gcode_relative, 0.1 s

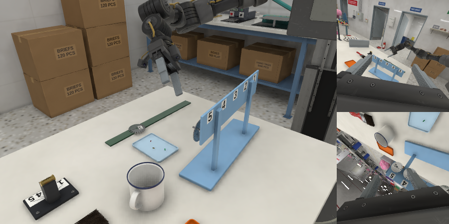R 694 -320 221, 53 64 -55, -72 0 -70, 74. L 480 145 435, 38 -92 -7, -92 -38 7, 110. Camera 1214 56 496, -70 -53 -49, -59 81 -2

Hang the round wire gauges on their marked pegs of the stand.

M2
